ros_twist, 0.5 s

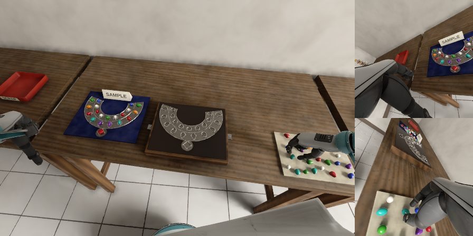R 291 -480 32, 1 1 -100, 79 61 2, 10, tips 15 29 124, 15 65 126, 6 44 74. L 412 302 199, 2 1 -100, -94 -34 -2, 96, tips 15 12 123, 21 -106 124, 4 -106 125. Base. Head -12 53. Camera 122 -16 593, 59 -13 -80, -21 -98 0

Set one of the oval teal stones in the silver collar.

right_twist: {linear: {x: 0.000, y: 0.000, z: -0.018}, angular: {x: 0.00, y: 0.00, z: 0.00}}
right_gripper: {position: 0.010}
right_thumb: {thumb_x: 0.000, thumb_y: 0.000, thumb_z: 0.000}
right_index: {index_x: 0.000, index_y: 0.000, index_z: 0.000}
right_middle: {middle_x: 0.000, middle_y: 0.000, middle_z: 0.000}
left_twist: {linear: {x: 0.000, y: 0.000, z: 0.000}, angular: {x: 0.00, y: 0.00, z: 0.00}}
left_gripper: {position: 0.096}
left_thumb: {thumb_x: 0.000, thumb_y: 0.000, thumb_z: 0.000}
left_index: {index_x: 0.000, index_y: 0.000, index_z: 0.000}
left_middle: {middle_x: 0.000, middle_y: 0.000, middle_z: 0.000}
cmd_vel: {linear: {x: 0.000, y: 0.000}, angular: {z: 0.000}}
head: {pan: 0.00, tilt: 0.00}
